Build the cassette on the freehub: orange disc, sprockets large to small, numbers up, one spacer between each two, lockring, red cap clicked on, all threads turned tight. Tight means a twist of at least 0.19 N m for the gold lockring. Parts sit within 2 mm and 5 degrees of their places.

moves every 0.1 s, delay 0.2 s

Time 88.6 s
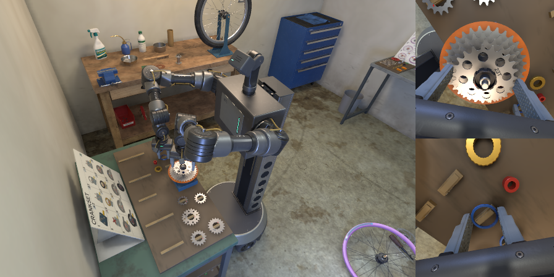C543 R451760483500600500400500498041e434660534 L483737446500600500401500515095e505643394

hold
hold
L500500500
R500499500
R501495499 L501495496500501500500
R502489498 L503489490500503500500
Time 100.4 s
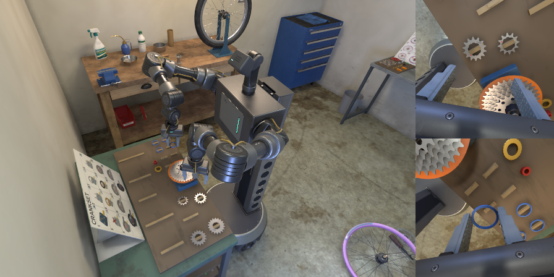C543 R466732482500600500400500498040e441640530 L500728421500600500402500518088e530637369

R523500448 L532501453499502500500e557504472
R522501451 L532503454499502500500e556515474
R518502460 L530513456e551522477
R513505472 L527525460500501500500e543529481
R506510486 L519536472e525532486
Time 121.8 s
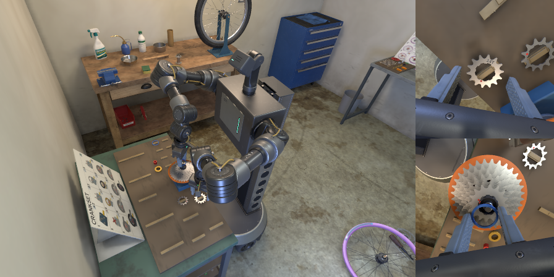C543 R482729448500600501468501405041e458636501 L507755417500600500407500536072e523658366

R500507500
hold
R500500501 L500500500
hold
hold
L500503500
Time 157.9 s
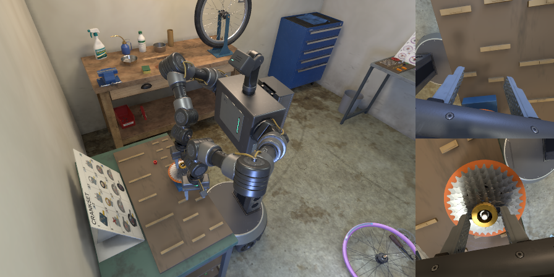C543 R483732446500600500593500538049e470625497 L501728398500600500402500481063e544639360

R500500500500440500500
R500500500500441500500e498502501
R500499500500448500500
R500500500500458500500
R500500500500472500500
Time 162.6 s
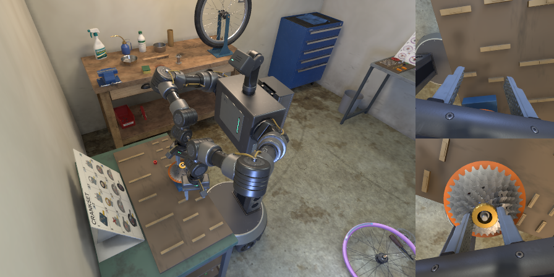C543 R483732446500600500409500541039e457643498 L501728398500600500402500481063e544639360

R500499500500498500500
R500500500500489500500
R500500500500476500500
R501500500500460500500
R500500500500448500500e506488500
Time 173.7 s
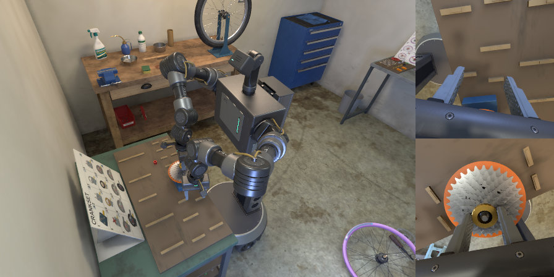C543 R483732446500600500472500596039e471624497 L501728398500600500402500481063e544639360

R500500500500506500500
R500500500500517500500
R500500500500532500500
R501500500500547500500
R501500500500556500500
R501500499500559500500
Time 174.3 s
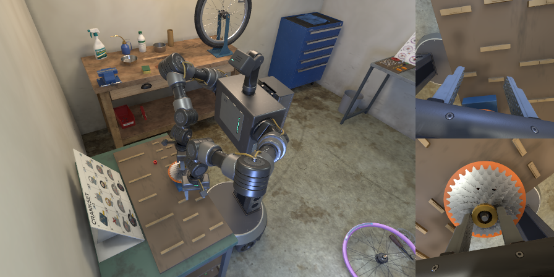C543 R483732446500600500494500600039e469625497 L501728398500600500402500481063e544639360

R500500499500559500500
R500500499499559500500
R500500499499559500500
R500500499500559500500e492510501
R500500499500560500500
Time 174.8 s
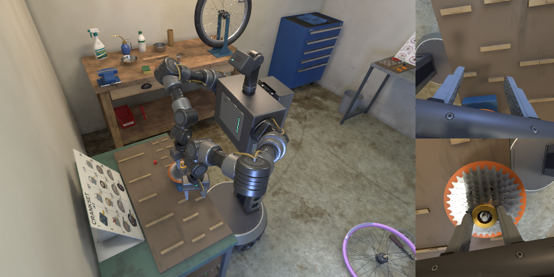C543 R483732446500600500582500558039e464632498 L501728398500600500402500481063e544639360

R500500499500559500500
R500500499499559500500
R500500499499560500500
R500500499500560500500e495510500
R500500499500560500500
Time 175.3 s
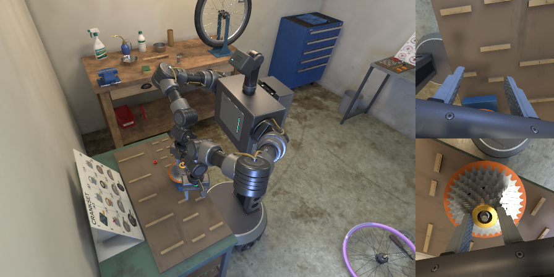C543 R483732446500600500587500450039e459638498 L501728398500600500402500481063e544639360

R500500499500559500500
R500500499500559500500e500500500
R500500499500559500500
R500499499500560501500e501499499
R500499500500560500500e501498500
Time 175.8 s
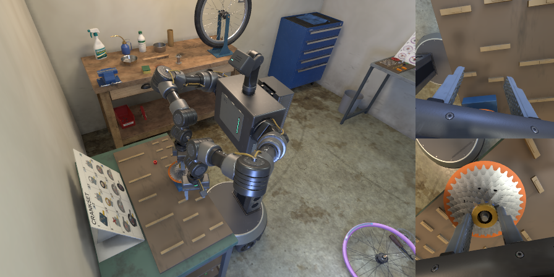C543 R483732446501600500510500401039e457642498 L501728398500600500402500481063e544639360

R500499500500560500500
R500499500500560500500e501499500
R500499500500560500500e501498500
R500499500500559500500e501497500
R500499500500559500500e501498500
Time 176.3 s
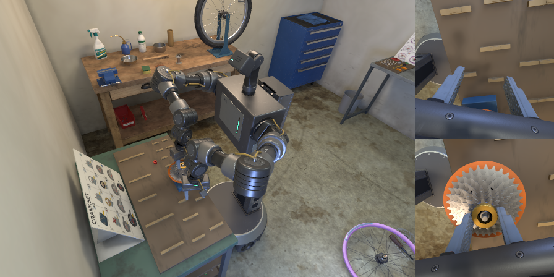C543 R483732446500600500413500450039e457642498 L501728398500600500402500481063e544639360

R500499500500554500500
R500499500500542500500
R500499500500527500500e498503500
R500499500500513500500
hold
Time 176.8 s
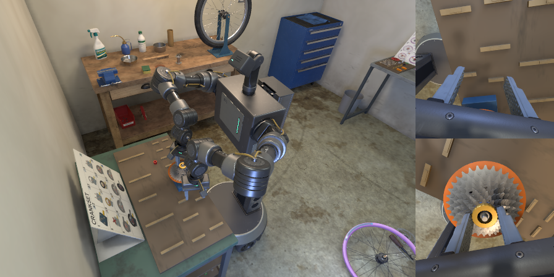C543 R483732446500600500406500535039e457643498 L501728398500600500402500481063e544639360

hold
R500499500500500500510
hold
R500500500
hold
R500501500500499500500
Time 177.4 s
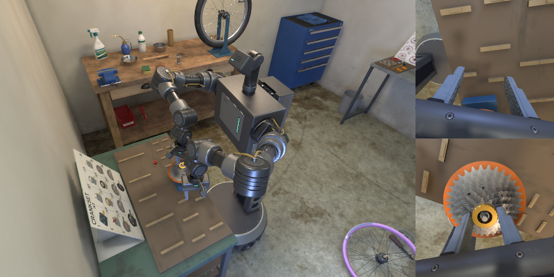C543 R483732446500600500409500541039e457643498 L501728398500600500402500481063e544639360

R500500500500490500500
R500500500500478500500
R501500501500464500500
R501500501500454500500e505489501
R500500500500449500500
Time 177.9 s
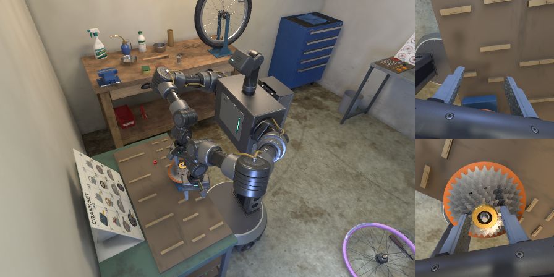C543 R483732446500600500404500528049e457642498 L501728398500600500402500481063e544639360

R500499500500447500500
R501500500500447500500e506489500
R500500500500448500500
R500500500500456500500
R500499500500468500500
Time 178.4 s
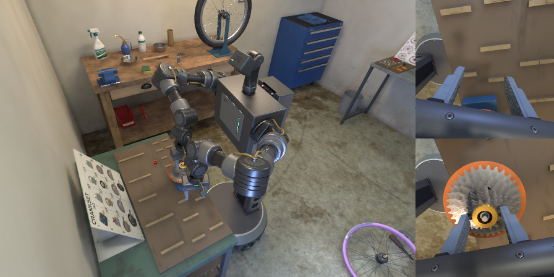C543 R483732446500600500417500445049e460637498 L501728398500600500402500481063e544639360

R500499500500483500500
R499500501500494500500
hold
R500500500500500500460
R500500500500500500460
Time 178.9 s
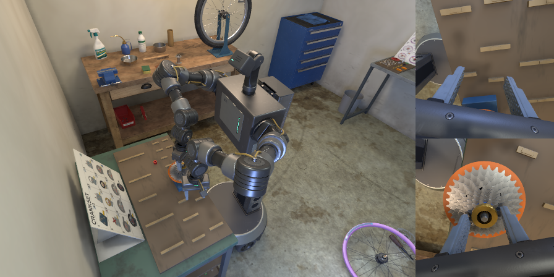C543 R483732446500600500452500412049e461635498 L501728398500600500402500481063e544639360

R500500500500500500460
R500500500500500500460
R500500500500500500490
R500500500500500500490
R500500500500502500490
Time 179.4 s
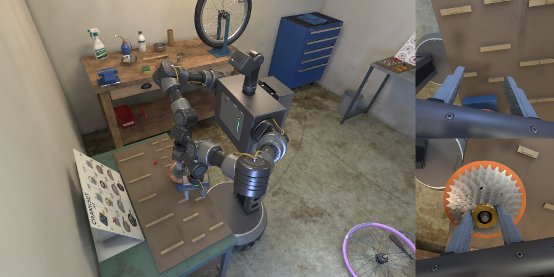C543 R483732446500600500452500412039e461635498 L501728398500600500402500481063e544639360

R500500500500509500500
R500500500500517500500e499501500
R500500500500522500500
R500500500500521500500
R500500500500514500500
hold
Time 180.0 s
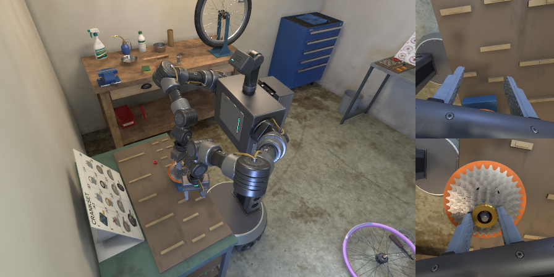C543 R483732446500600500436500423038e461636498 L501728398500600500402500481063e544639360

hold
hold
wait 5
R500501500500501500513
hold
hold
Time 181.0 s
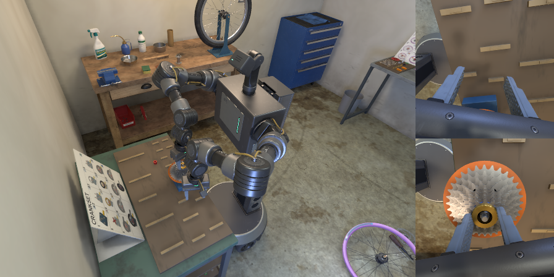C543 R483732446500600500428500431038e460636498 L501728398500600500402500481063e544639360

hold
R499498501
R496493503500498500500
R490488507500496500484
R476489515500492500500
R463493524500489500500
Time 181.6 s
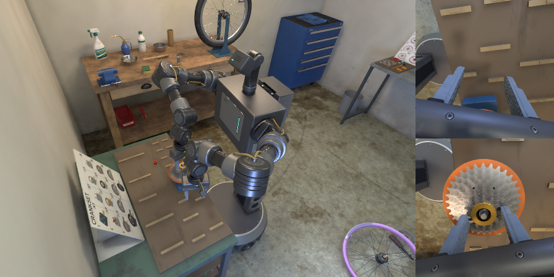C543 R482731447500600500429500430051e460636499 L501728398500600500402500481063e544639360

R454497530500486500500e480492536
R451499532500484500500e481493538
R451499531500484500500e483495537
R452500531500484500500e485497535
R454500530500485500500e487498532
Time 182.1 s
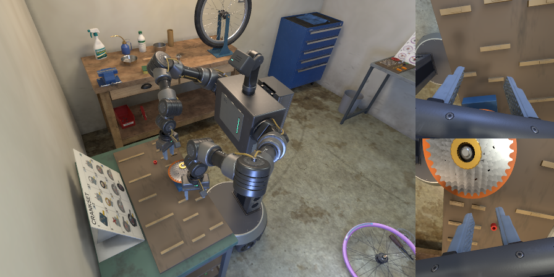C543 R461728460500600500446500416035e452632513 L501728398500600500402500481063e544639360

R458503527500486500500e489500527
R469512520500490501500
R482523512500494501500
R493535504
R498542501
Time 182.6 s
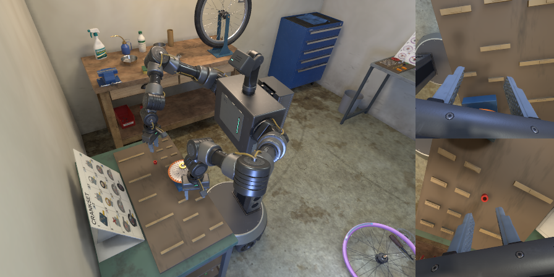C543 R441732473500600500466500406035e445632528 L501728399500600500402500481063e544639360

R500544500
R500540500500500500500
R500528500e496518493
R500517501
R501507500
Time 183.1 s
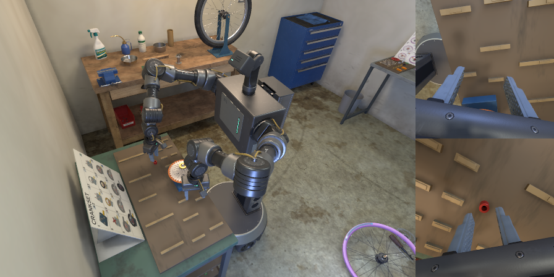C543 R440752473500600500468500405035e440646525 L501728398500600500402500481063e544639360

hold
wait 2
R500501500
R500504500e497508502
R500510501e494516504
R500513501
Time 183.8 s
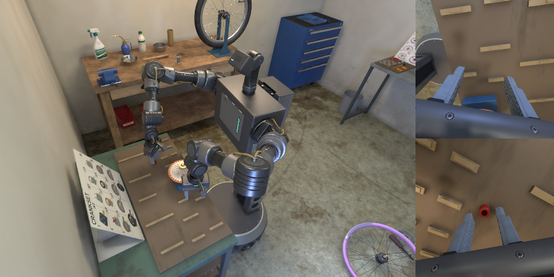C543 R440755473500600500467500405035e440649524 L501728398500600500402500481063e544639360

R500511501
R500506500
hold
R501501500
R500500500500500500473
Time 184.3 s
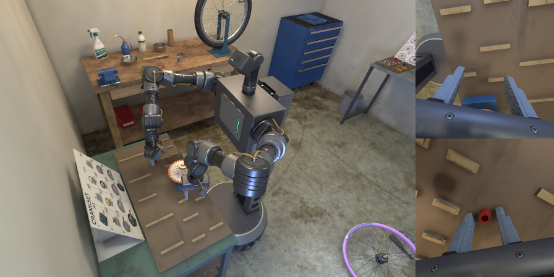C543 R440759473500600500467500405035e438654524 L501728398500600500402500481063e544639360

R500500500
hold
hold
hold
R501495500
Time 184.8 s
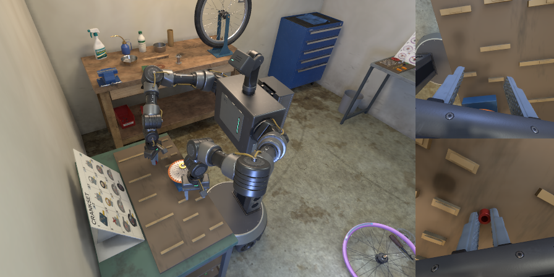C543 R440760473500600500467500405018e438655524 L501728398500600500402500481063e544639360

R503488498
R511475493
R521465487
R529461482
R534462479
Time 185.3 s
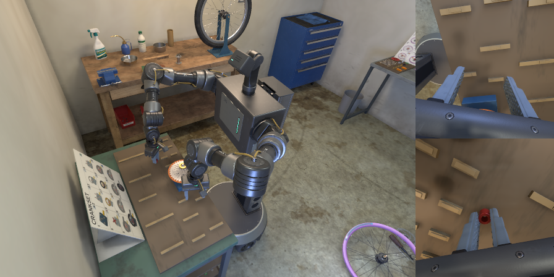C543 R442755472500600500467500405018e439651524 L501728398500600500402500481063e544639360

R536462477
R536463477e521473481
R538465476e523474479
R540470476e524479477
R542480473e524487473
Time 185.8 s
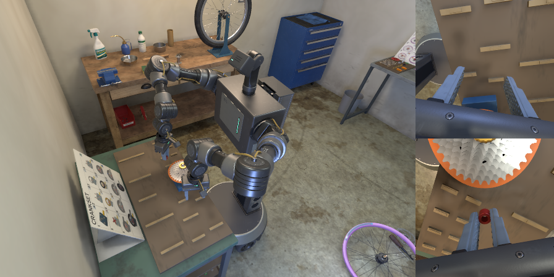C543 R460733460500600500467500405018e447638516 L501728398500600500402500481063e544639360

R542491473
R536498477
R527500483
R515503491
R506505497
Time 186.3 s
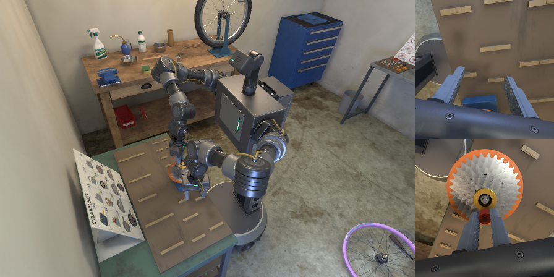C543 R479726449500600501467500405018e459632503 L501728398500600500402500481063e544639360

hold
hold
R499500500
R500500500
hold
hold
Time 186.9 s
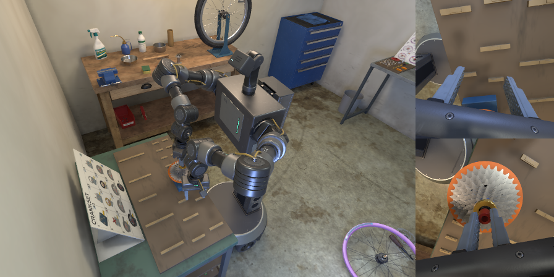C543 R483728446500600500467500405018e461634499 L501728398500600500402500481063e544639360

R499500500
R499501500
R499502500
R500503500
R500505500
R500506500
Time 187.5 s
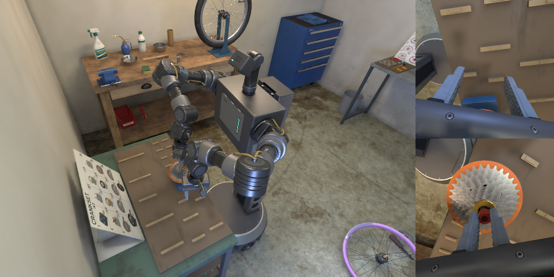C543 R483728446500600500467500405018e461634499 L501728398500600500402500481063e544639360

R500506500
R500505500
R500506500
R500507500
R500507500
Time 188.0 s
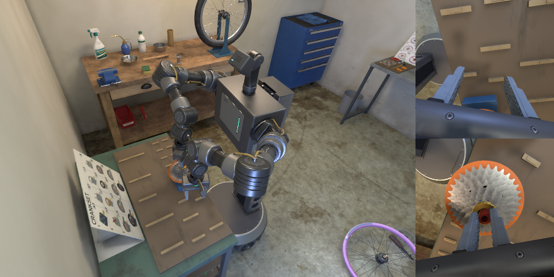C543 R483730446500600500467500405018e460636499 L501728398500600500402500481063e544639360

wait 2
R500506500
R500504500
R500502500
R500500500
R500499500
R500498500
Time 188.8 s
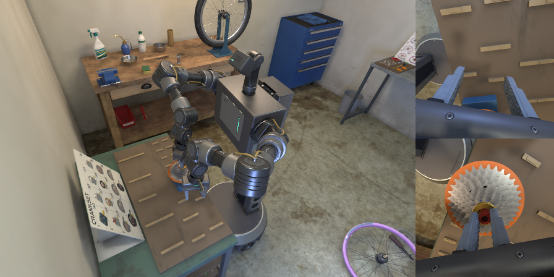C543 R483731446500600500467500405018e460636499 L501728398500600500402500481063e544639360

hold
hold
hold
R500498500500500500512
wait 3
R500499501
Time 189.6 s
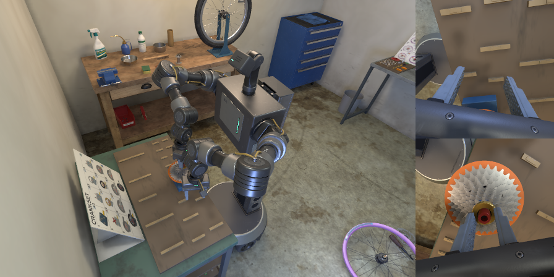C543 R483730446500600500467500405030e460635499 L501728398500600500402500481063e544639360

R500494501
R499488503
R494483512
R488480524
R482485537e484484536
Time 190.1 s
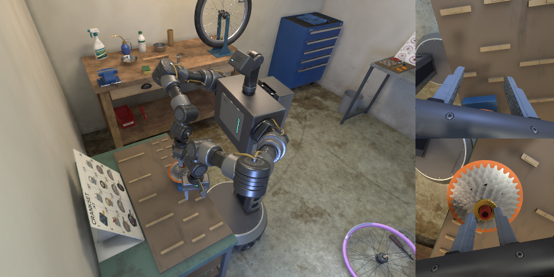C543 R482727447500600500468500405030e460634500 L501728398500600500402500481063e544639360

R478494545e480489542
R477499548
R476500549
R476500548
R477500548
